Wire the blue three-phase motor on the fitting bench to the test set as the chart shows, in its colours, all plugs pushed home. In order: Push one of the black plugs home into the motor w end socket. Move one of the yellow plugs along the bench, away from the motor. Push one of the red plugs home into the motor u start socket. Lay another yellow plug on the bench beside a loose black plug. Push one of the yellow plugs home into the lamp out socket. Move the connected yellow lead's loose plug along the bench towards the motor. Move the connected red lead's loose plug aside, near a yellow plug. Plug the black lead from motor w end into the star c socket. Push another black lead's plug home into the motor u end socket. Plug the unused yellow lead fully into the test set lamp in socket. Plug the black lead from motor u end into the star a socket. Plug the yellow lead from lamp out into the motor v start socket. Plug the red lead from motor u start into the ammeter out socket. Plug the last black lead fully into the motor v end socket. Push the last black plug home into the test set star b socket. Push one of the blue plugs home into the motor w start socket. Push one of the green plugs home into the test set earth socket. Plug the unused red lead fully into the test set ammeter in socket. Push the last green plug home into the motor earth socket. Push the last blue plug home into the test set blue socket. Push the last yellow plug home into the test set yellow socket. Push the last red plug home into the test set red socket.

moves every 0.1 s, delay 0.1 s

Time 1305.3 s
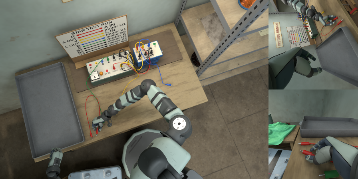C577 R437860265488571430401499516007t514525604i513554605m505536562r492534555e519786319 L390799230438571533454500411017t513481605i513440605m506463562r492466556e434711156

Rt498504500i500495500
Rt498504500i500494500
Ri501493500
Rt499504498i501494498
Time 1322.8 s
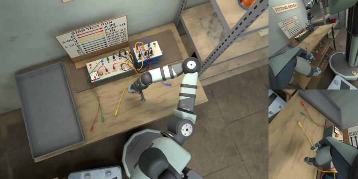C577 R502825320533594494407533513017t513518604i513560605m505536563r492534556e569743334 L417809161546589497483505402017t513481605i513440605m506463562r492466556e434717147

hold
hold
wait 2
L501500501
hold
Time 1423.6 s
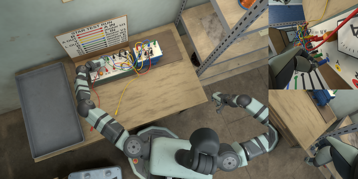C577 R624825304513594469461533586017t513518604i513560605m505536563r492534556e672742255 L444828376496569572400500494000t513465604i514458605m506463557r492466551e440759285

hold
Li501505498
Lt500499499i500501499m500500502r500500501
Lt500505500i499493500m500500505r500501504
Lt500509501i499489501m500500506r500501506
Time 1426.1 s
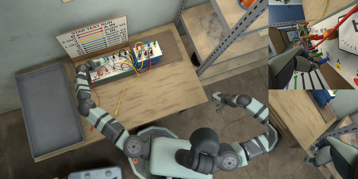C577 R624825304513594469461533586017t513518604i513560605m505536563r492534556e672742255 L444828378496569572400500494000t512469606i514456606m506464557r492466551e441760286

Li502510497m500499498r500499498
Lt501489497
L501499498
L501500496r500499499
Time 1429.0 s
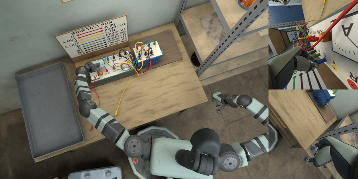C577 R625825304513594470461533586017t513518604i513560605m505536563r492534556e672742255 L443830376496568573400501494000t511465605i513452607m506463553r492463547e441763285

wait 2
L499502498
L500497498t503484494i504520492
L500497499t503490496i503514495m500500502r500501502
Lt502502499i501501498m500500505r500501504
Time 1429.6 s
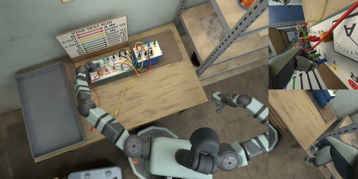C577 R624825304513594469461533586017t513518604i513560605m505536563r492534556e672742255 L443830377496569572400500494000t512466605i513453607m506463553r492463547e440761285

Lt501510499i500492499m499499506r500503506
Lt500511500i498491499m500500505r500501505
Lt500510500i498491499m500501504r500501505
Lt500505500i499496500m500501503
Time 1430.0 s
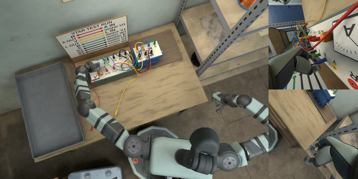C577 R624825304513594469461533586017t513518604i513560605m505536563r492534556e672742255 L443830376496569572400500494009t513475605i513446605m505462560r492466553e440761285

Li500499500
L501498498t500501500i500499500
L501497494t500504500i500497500m500500501
L501497490e492494492
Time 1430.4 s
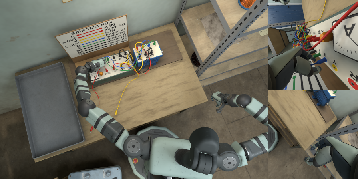C577 R624825304513594469461533586017t513518604i513560605m505536563r492534556e672742255 L443829376496569572400500494013t513478604i513443605m505463562r492466555e440761285

L502495485
L501492482t500501500
L501485480
L501479481
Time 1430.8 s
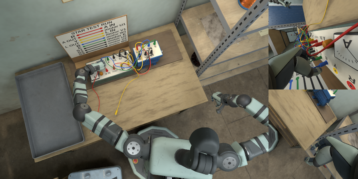C577 R624825304513594469461533586017t513518604i513560605m505536563r492534556e672742255 L443827370496569572400500494017t513481604i513440605m505463563r492466555e436756279

L502485488
L501494495
hold
hold
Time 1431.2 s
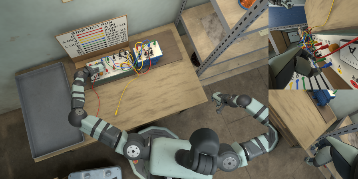C577 R624825304513594469461533586017t513518604i513560605m505536563r492534556e672742255 L443822366496569572400500494017t513482604i513440605m505463563r492466555e432751273

L501499499
hold
L501493496
L502483493
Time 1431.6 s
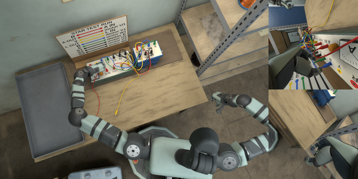C577 R624825304513594469461533586017t513518604i513560605m505536563r492534556e672742255 L443822366496569572400500494017t513482604i513440605m505463563r492466555e432751273

L505478487496500501500
L508481479490502502500
L510486473485503502500e498486490
L512492471483503502500
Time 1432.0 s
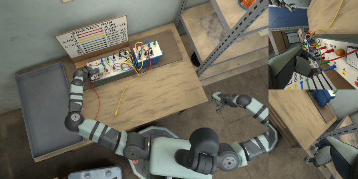C577 R624825304513594469461533586017t513518604i513560605m505536563r492534556e672742255 L446815359496576565400498496017t513482604i513440605m505463563r492466555e430746267

L512497470482503503500
L512501471482503503500
L512505471482503502500
L512507471482503502500
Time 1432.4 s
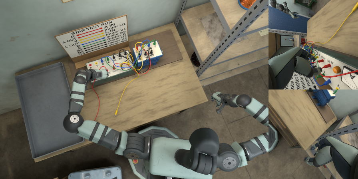C577 R624825304513594469461533586017t513518604i513560605m505536563r492534556e672742255 L451815346496590543400494502017t513482604i513440605m505463563r492466555e431740265

L512507472483504502500
L512509472483504502500
L512511473482503502500
L512513473482503502500
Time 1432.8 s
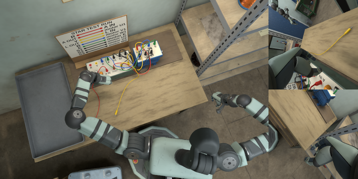C577 R624825304513594469461533586017t513518604i513560605m505536563r492534556e672742255 L456819333494598518401493509017t513482604i513440605m505463563r492466555e434734270

L512514474483504502500
L511514475483504503500
L511515475483503503500
L511517475483503502500
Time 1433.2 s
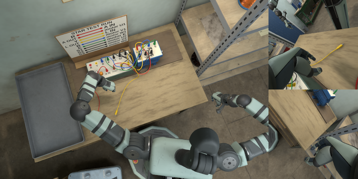C577 R624825304513594469461533586017t513518604i513560605m505536563r492534556e672742255 L460826322490599492402492516017t513482604i513440605m505463563r492466555e440732278

L511519475483503502500
L510520477483503502500
L510521478483503502500
L510523480483503502500
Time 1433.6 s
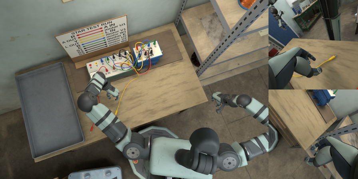C577 R624825304513594469461533586017t513518604i513560605m505536563r492534556e672742255 L465834310486593467403494522017t513482604i513440605m505463563r492466555e446735288

L509525481483503502500
L508526482484503502500
L507527485484503502500
L505526489485503502500
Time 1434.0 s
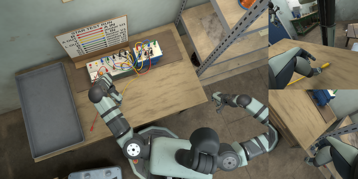C577 R625825304513594469461533586017t513518604i513560605m505536563r492534556e672742255 L468845302481581445404497528017t513482604i513440605m505463563r492466555e456745299

L504523492488503501500
L503519495492502500500
L501512498496501500500
hold
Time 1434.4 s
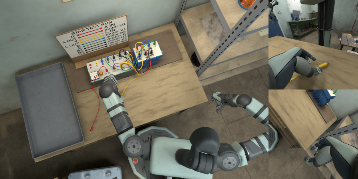C577 R625825304513594469461533586017t513518604i513560605m505536563r492534556e672742255 L469854299478571433405500532017t513482604i513440605m505463563r492466555e465760306

L499500499
hold
L500500499
hold
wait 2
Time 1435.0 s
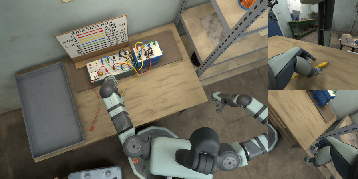C577 R625825304513594469461533586017t513518604i513560605m505536563r492534556e672742255 L469855299478571433405500532017t513482604i513440605m505463563r492466555e466762306

hold
hold
L499500499
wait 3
L498500494500499500500t500497500i500503500
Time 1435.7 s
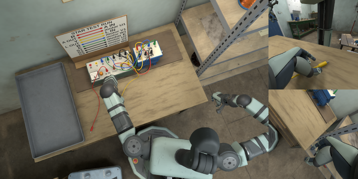C577 R625825304513594469461533586017t513518604i513560605m505536563r492534556e672742255 L469855299478571433405500532017t513482604i513440605m505463563r492466555e466762306

L496502490500497500500t500495499i500504499m500500499
L496506490500497500500t500499500i500501500m499500500
L497508492500498500500t500498500i500502500m499500500
L498509495t501494499i501506499m500500499r500500499
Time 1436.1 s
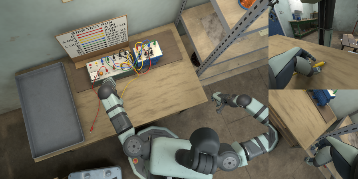C577 R624825304513594469461533586017t513518604i513560605m505536563r492534556e672742255 L468857296480571432404501529013t513479604i513443605m505463562r492466555e464762305

L499508497t500500501i500501500m501500500r500500501
L500504498t500501500
Li499497501m500500501r500500501
Lt498503500
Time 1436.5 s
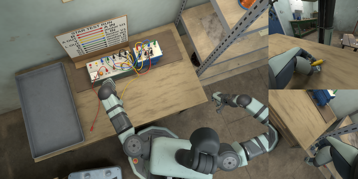C577 R625825304513594469461533586017t513518604i513560605m505536563r492534556e672742255 L468859295480571432404500528010t514476604i513445605m506463562r492466556e463765304

hold
Lt499500500i499500500
L500501499t499496500i500504500
L500502499
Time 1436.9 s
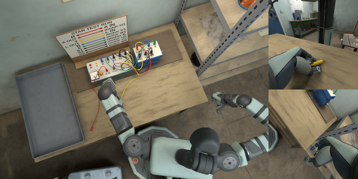C577 R625825304513594469461533586017t513518604i513560605m505536563r492534556e672742255 L468859295480571432404500528011t514477604i513445605m505464562r492466556e463765304

Li500505500
Lt499497500i500505500
Lt499497500i500506500
Lt499497500i500507499
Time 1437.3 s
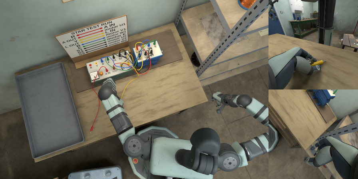C577 R625825304513594469461533586017t513518604i513560605m505536563r492534556e672742255 L468859295481571432404501528006t514474604i513447606m505463562r492466556e464765304

Lt499496500i501508499
Lt499498500i501509499
L498500499t500494498i502510497m500500499r500500499
L497491499502500501500t501485495i503519493m500500497r500500497
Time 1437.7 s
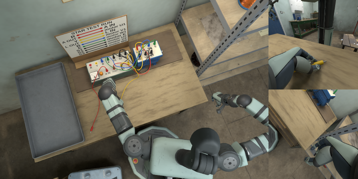C577 R625825304513594469461533586017t513518604i513560605m505536563r492534556e672742255 L468859295480571432404501528003t514472605i513450607m505463562r492466556e464765304

L497478500504499500500t501478492i504524489
L496462503510498499500t501483495i502517493m500500497e476459487
L494452506516497499500t501489497i500511496m500500497r500500498
L491450510518497498500t503488496i501512495r500500498
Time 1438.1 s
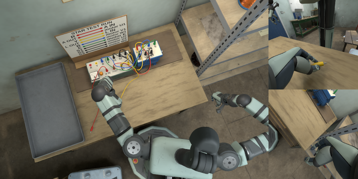C577 R624825304513594469461533586017t513518604i513560605m505536563r492534556e672742255 L467848297482578440403498526002t511472605i514454606m505463559r492466553e457754301

L489451514518497498500t503485495i502514494m500500497r500500498
L488453518518497498500t503483494i502516493r500500498
L486456522518497498500t503481494i503518493m500500497r500500498
L484459526518497498500t504479493i504519492r500500498
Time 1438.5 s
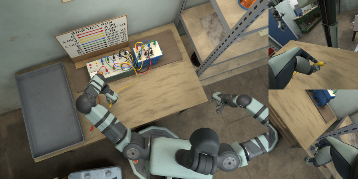C577 R624825304513594469461533586017t513518604i513560605m505536563r492534556e672742255 L462828305487592464402495520002t510473605i514454606m505463556r492466550e445734286

L484462529518497498500t505477491i504521490m500500498r500499498
L483466531518497498500t505481493i503518492m500499498r500499498e492492482
L482469533518497498500t505486496i502512495
L481475535518497498500t505488497i502510497r500499499
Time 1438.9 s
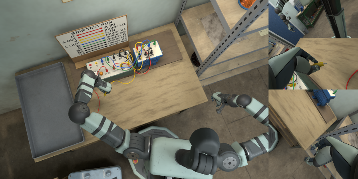C577 R624825304513594469461533586017t513518604i513560605m505536563r492534556e672742255 L455812319492599490401493514002t510473605i514454606m505463553r492465548e440726274

L480479538518497498500i502510496
L481483541518497498500i502511496r500499499
L482488542518497498500t503488497
L481494542519496498500t503487496i502512496
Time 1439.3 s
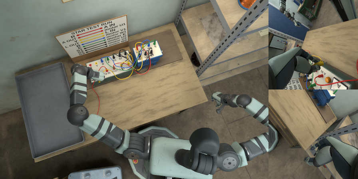C577 R624825304513594469461533586017t513518604i513560605m505536563r492534556e672742255 L446804338495598517400494508003t511473605i514454606m505462553r492464547e439726272

L481500542519496498500t503485495i502514495
L483507542519497498500t503483494i502516493
L485514542519497498500t503481494i502518492
L487523540519496498500t504480493i503520491
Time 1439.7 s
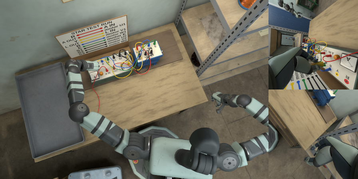C577 R624825304513594469461533586017t513518604i513560605m505536563r492534556e672742255 L438805358497590543400496501002t511472605i514454606m505462553r492464547e438735276

L489530535519496498500t505477491i504521490
L492535524518497498500
L495536514516497498500
L498530505511498499500
